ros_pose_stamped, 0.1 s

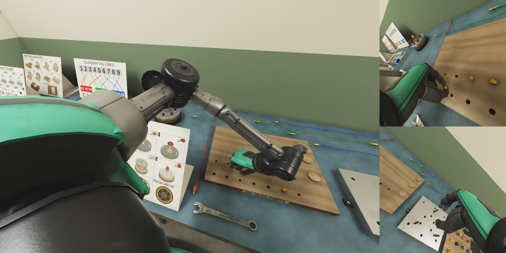R 601 -302 307, 1 0 -100, 87 50 1, 31, tips 15 23 124, 24 70 125, 6 70 125, -10 40 66, -21 39 60. L 418 121 71, 0 1 -100, -34 -94 -1, 2, tips 16 -34 124, 16 -59 125, 6 -43 68, -10 -40 60, -20 -39 55. Base. Head 43 40. Camera 72 57 556, 54 52 -66, 69 -73 -2
right_pose: {position: {x: 0.6013, y: -0.3019, z: 0.3069}, orientation: {x: 0.502, y: 0.865, z: 0.003, w: 0.005}}
right_gripper: {position: 0.0314}
right_thumb: {thumb_x: 0.0146, thumb_y: 0.0233, thumb_z: 0.1244}
right_index: {index_x: 0.0237, index_y: 0.0695, index_z: 0.1251}
right_middle: {middle_x: 0.0059, middle_y: 0.0699, middle_z: 0.1249}
right_ring: {ring_x: -0.0099, ring_y: 0.0404, ring_z: 0.0657}
right_little: {little_x: -0.0214, little_y: 0.0386, little_z: 0.0598}
left_pose: {position: {x: 0.4179, y: 0.1211, z: 0.0714}, orientation: {x: -0.985, y: 0.171, z: 0.000, w: 0.004}}
left_gripper: {position: 0.0015}
left_thumb: {thumb_x: 0.0155, thumb_y: -0.0344, thumb_z: 0.1239}
left_index: {index_x: 0.0164, index_y: -0.0586, index_z: 0.1252}
left_middle: {middle_x: 0.0064, middle_y: -0.0434, middle_z: 0.0684}
left_ring: {ring_x: -0.0097, ring_y: -0.0399, ring_z: 0.0604}
left_little: {little_x: -0.0204, little_y: -0.0390, little_z: 0.0548}
base: {forward: 0.0000, left: 0.0000, turn_left: 0.000}
head: {pan: 0.758, tilt: 0.705}

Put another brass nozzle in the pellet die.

right_pose: {position: {x: 0.6015, y: -0.3012, z: 0.3070}, orientation: {x: 0.502, y: 0.865, z: 0.003, w: 0.005}}
right_thumb: {thumb_x: 0.0145, thumb_y: 0.0234, thumb_z: 0.1237}
right_ring: {ring_x: -0.0100, ring_y: 0.0404, ring_z: 0.0657}
right_little: {little_x: -0.0211, little_y: 0.0386, little_z: 0.0599}
left_pose: {position: {x: 0.4520, y: 0.1621, z: 0.0979}, orientation: {x: -0.984, y: 0.178, z: 0.001, w: 0.004}}
left_gripper: {position: 0.0000}
left_thumb: {thumb_x: 0.0165, thumb_y: -0.0444, thumb_z: 0.1209}
left_index: {index_x: 0.0177, index_y: -0.0494, index_z: 0.1222}
left_middle: {middle_x: 0.0064, middle_y: -0.0434, middle_z: 0.0659}
left_ring: {ring_x: -0.0097, ring_y: -0.0405, ring_z: 0.0578}
left_little: {little_x: -0.0205, little_y: -0.0391, little_z: 0.0536}
